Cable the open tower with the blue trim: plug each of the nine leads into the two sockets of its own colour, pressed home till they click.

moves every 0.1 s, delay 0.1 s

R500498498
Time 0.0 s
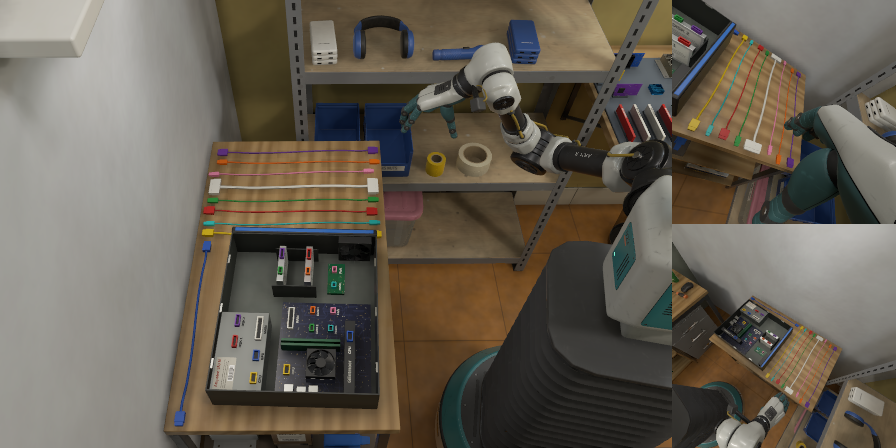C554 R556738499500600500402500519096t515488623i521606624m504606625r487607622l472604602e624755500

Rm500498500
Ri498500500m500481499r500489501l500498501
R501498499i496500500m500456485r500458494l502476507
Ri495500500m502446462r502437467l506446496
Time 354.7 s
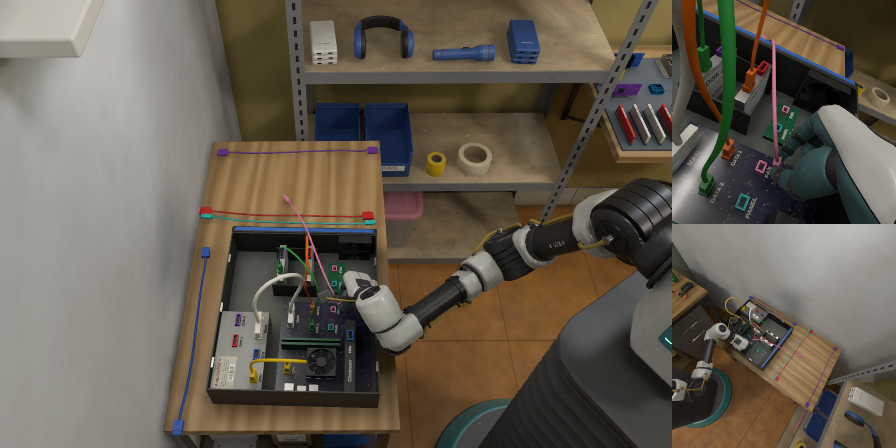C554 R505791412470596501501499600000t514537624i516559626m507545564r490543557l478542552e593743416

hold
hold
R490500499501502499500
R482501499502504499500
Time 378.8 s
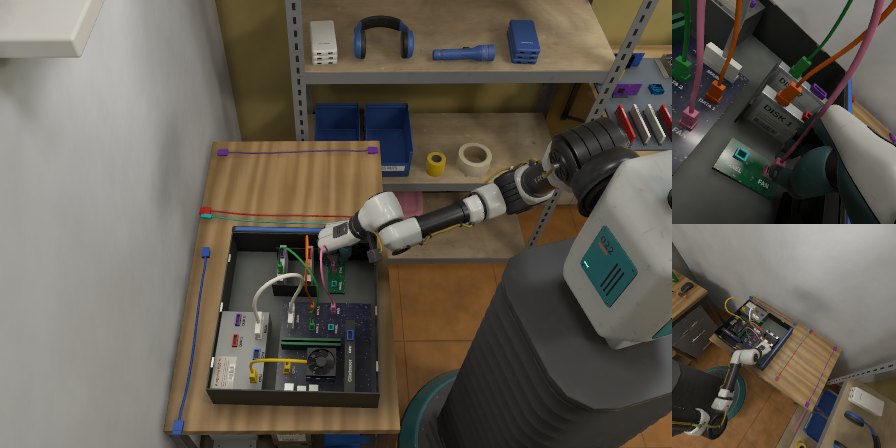C554 R500793440497600500400497501000t516538624i516556626m507545563r489543556l478542551e603742457

R503504503i502486495
R504504503t500513496i502487495
Rt500512496i502487495
hold
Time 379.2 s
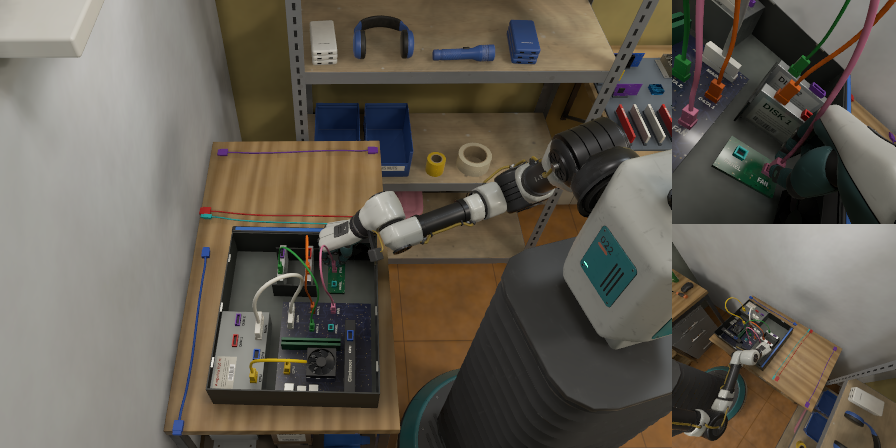C554 R500793441497600500400497501000t516538624i517556626m507545563r489543556l478542551e604742458

hold
R502507502t500515494i502483493
R502509502t502527488i505473487m500500501r500500501l501500501
R503510502t503536481i507464479
R503512502t503536480i508464478
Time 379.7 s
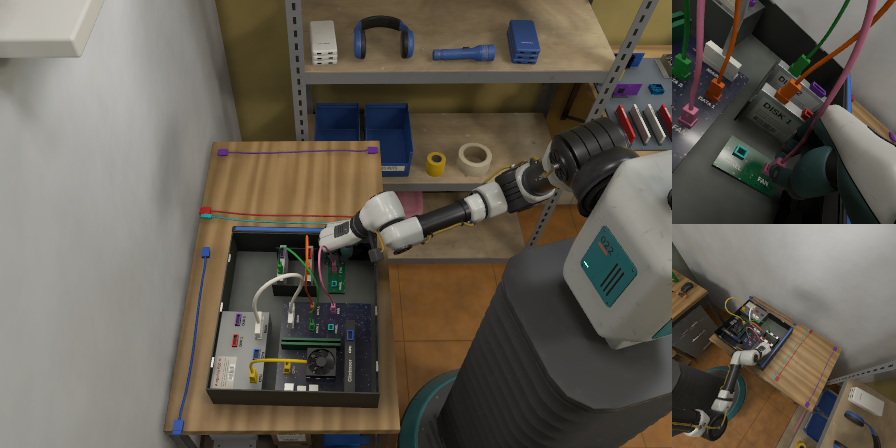C554 R500793441497600500400497500000t517538624i516556625m507545563r490543556l478542551e604742458

R504514503m500500499r500501499
R503514503t503535481i508463478l500500499
hold
R503511502
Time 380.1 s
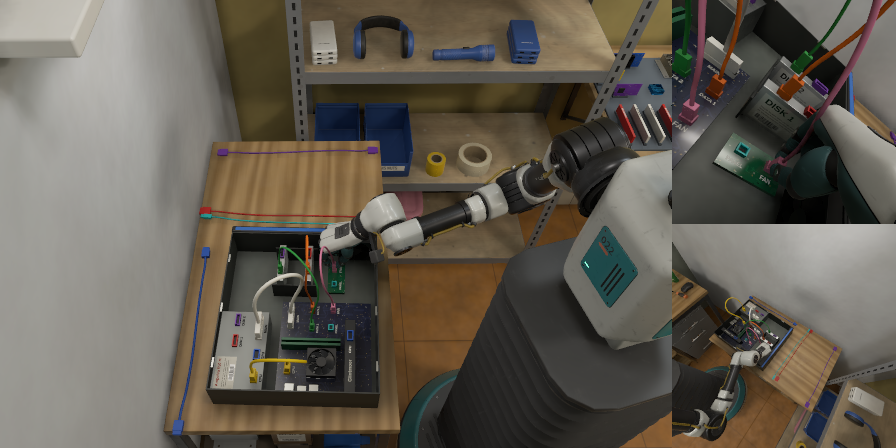C554 R500794441496600500400496500000t517539624i516556625m507545563r490543556l478542551e605742458

hold
hold
R503507502
R503504502
R503501502
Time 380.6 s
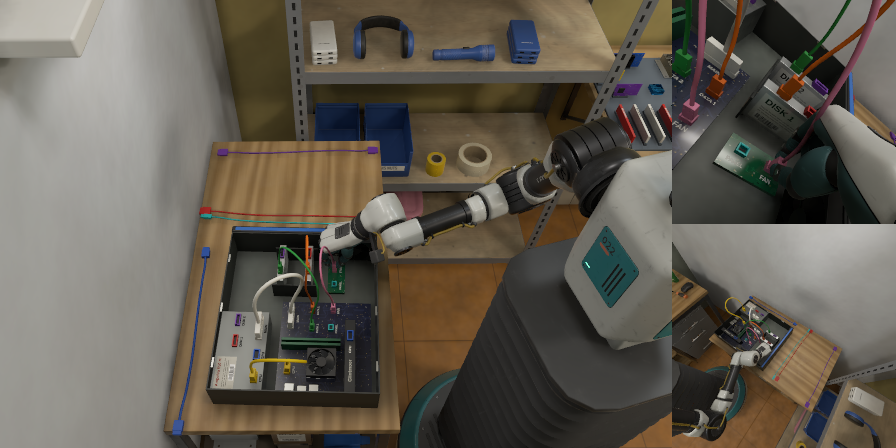C554 R500794441496600500400496500000t516539624i516556626m507545563r490543556l478541551e605742458

R503500502t503528487i506471485
R503500501t501510496i502489496
Rt500499500i500501500
R502500501t500497500i500503500
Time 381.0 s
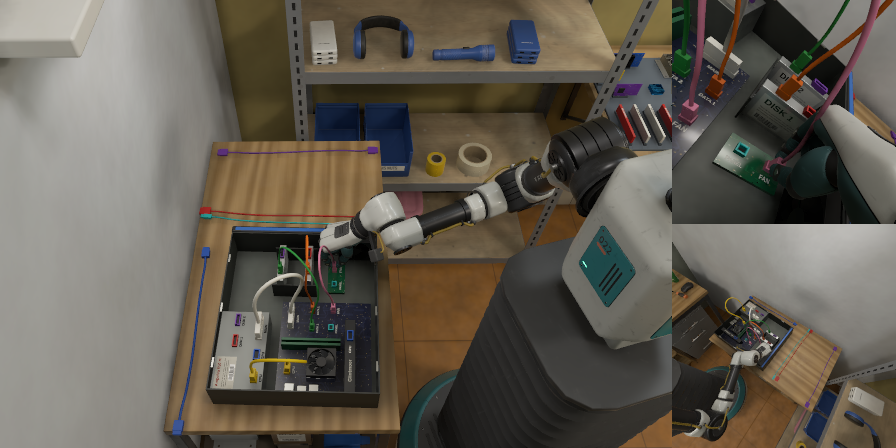C554 R500794441497600500400497501000t517539624i516557626m507545563r490543556l478541551e605742459

Rt499495500i499504499
Rt499494500i499503499m500498503r500498503l501499504
Ri499503499m500497505r500499503l500499503
Rt499497501i500501500m499499507r500498508l501498506
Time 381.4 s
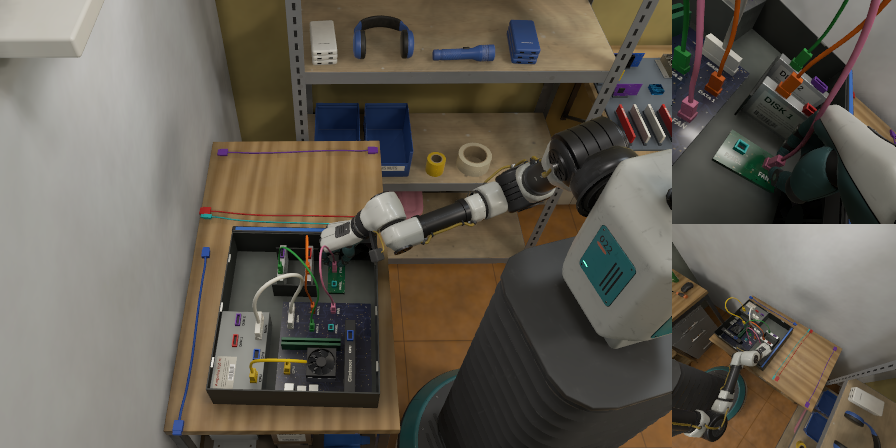C554 R501794442498600500400498501004t516534624i515562625m507544564r490543557l478541552e605742458

R500499499m499500504l500499505
R500496499m500500503r500499506l500500505
R500493499m500500502r500500507l500500505
R499487499m500500502r500500507l501500505
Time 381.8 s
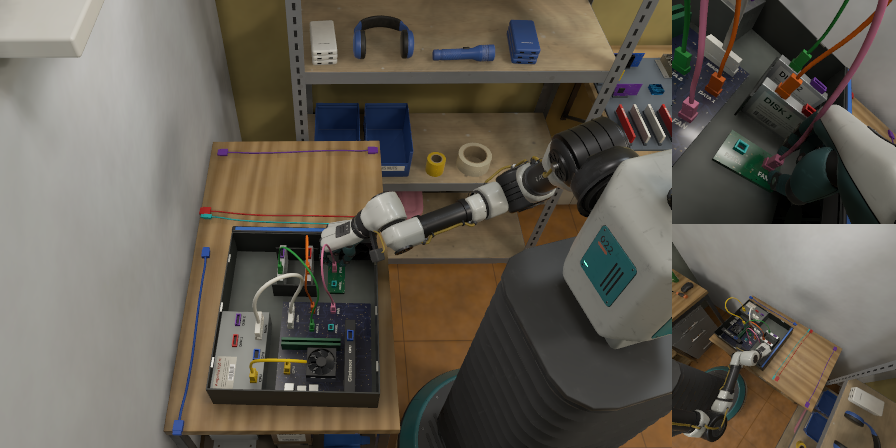C554 R501793442498600501400498501007t515531625i515563625m506543570r490541564l478539557e605742459

R499480499m500500502l501499501
R500473500m500500502r500500501
R500469501r500500499l500500498
R499472506m500501501r500500498
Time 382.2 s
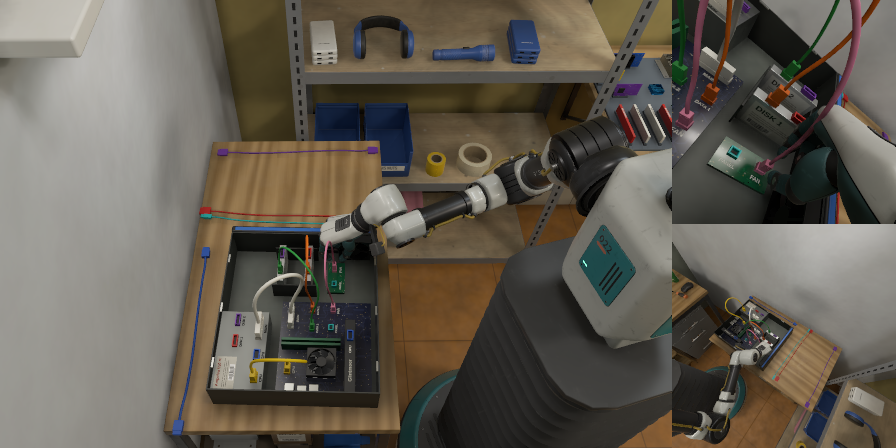C554 R501787442498600501400498501007t515531625i515563625m507542572r490540571l479539561e604739463

R497479511m500501501r500500498
R497484515r500500498
R497486514r500500498
R499490508r500500498
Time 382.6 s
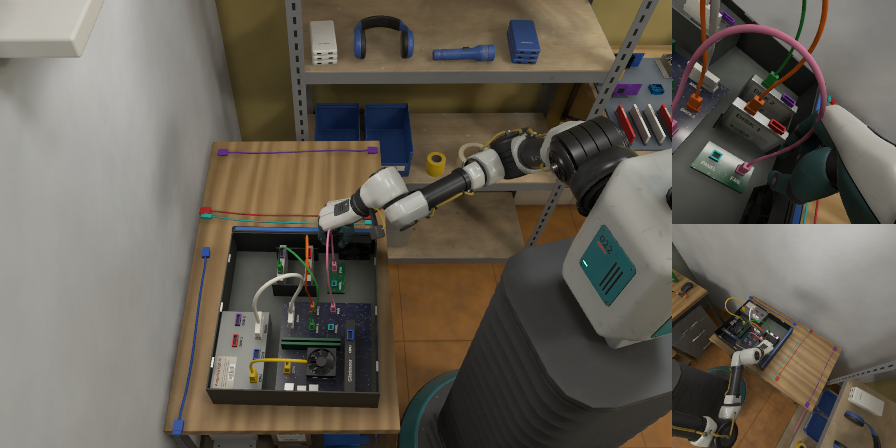C554 R500778446498600501400498501007t515531625i515563625m507543574r490540569l479539559e601729475

Rr500500498
hold
hold
R499499499
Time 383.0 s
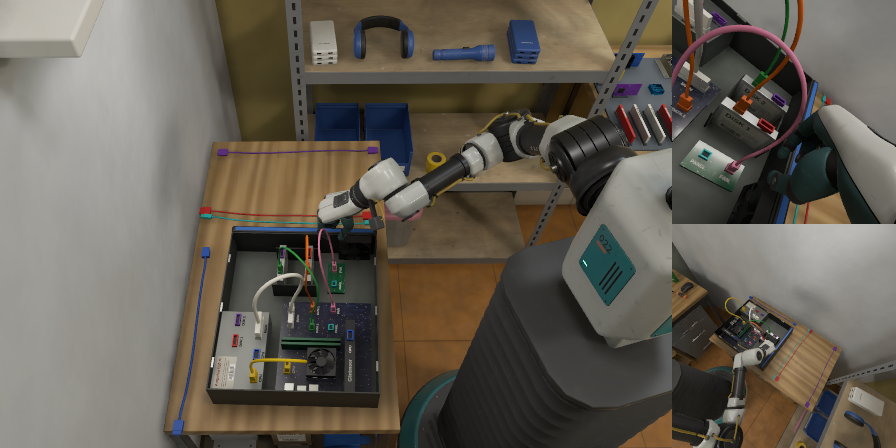C554 R500775449498600500400498501007t515531625i516563625m507543574r490540566l479539559e600723480

hold
hold
R499496504
R499493511501501500500
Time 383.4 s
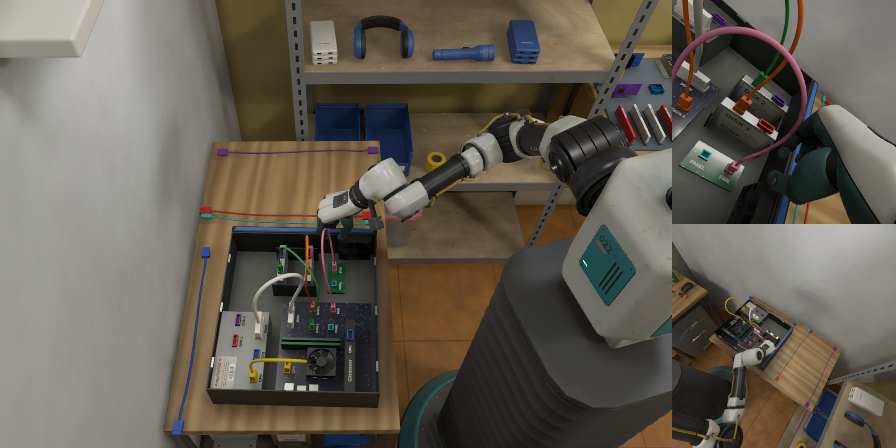C554 R500775449498600500400498501007t515531625i516563625m507543574r490540566l479539559e600723480

R497492521500504499500
R496496530499508497500
R495504544500516496500
R497514554500524494500
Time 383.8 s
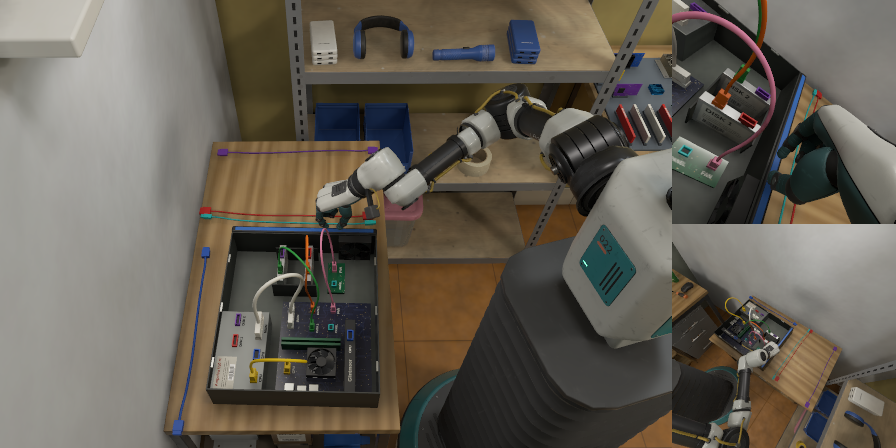C554 R499773457500600500400500506007t515531625i516563625m507543574r490540566l479539559e596710489

R500518560500528494500
R504518560501529495500
R508516559501529495500
R513516558501530495500
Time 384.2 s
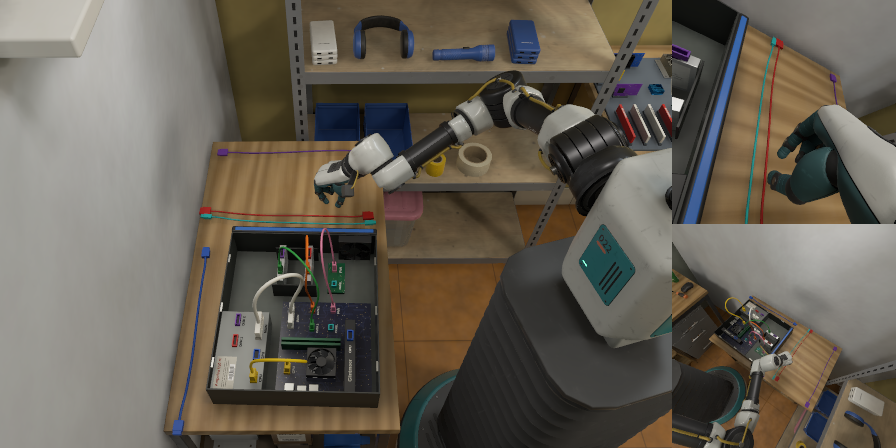C554 R498780481507600499409507542007t515531625i516563625m507543574r490540566l479539559e593707490

R516513557502529496500
R519513555502529497500
R522510553502529498500
R525509551502530498500
